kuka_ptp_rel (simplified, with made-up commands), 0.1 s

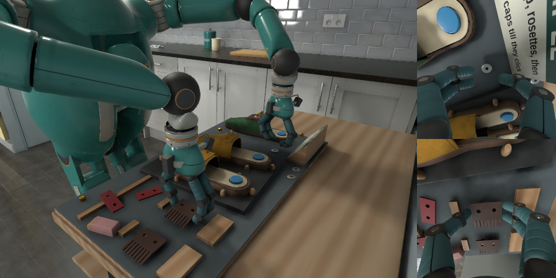R joints 85 52 -86 92 -93 71 -118, 489 -166 837, 1 1 -100, 100 -5 1, 55, tips 0 -36 146, 12 36 147, -12 36 147. L joints 97 51 -106 82 -76 60 20, 526 208 841, 0 -1 -100, 90 -44 0, 37, tips 0 28 130, 12 -26 130, -12 -26 130. Torso joints 477. Base. Camera 778 -489 1192, -53 73 -43, 81 58 0

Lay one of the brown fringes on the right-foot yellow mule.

R: PTP_REL {A1 1.61, A2 -0.34, A3 0.82, A4 0.93, A5 1.04, A6 1.78, A7 3.87}
R: GRIP(53.3)
L: PTP_REL {A1 -0.03, A2 -0.02, A3 0.01, A4 -0.08, A5 0.03, A6 0.01, A7 -0.07}
L: GRIP(37.2)
